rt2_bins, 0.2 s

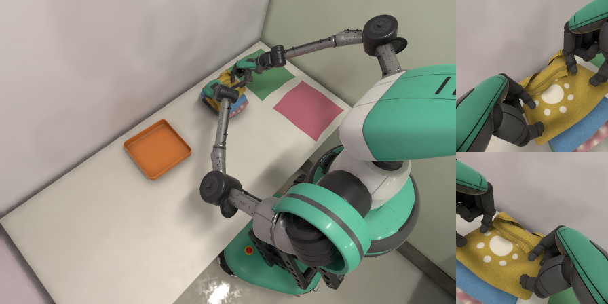R 596 -206 115, 5 23 -97, 99 13 8, 14, tips 15 26 125, 15 67 126, 7 43 74, -10 40 66, -22 39 60. L 592 -92 110, 1 -24 -97, -98 20 -6, 14, tips 15 -27 124, 15 -67 125, 7 -44 74, -10 -41 66, -22 -39 59. Base. Camera 129 458 992, 26 -39 -88, -71 -69 10

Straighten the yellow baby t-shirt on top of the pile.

0 128 128 124 128 128 128 218 128 128 128 128 128 128 128 128 128 128 128 128 128 128 128 128 128 124 128 128 128 218 128 128 128 128 128 128 128 128 128 128 128 128 128 128 128 128 128 128
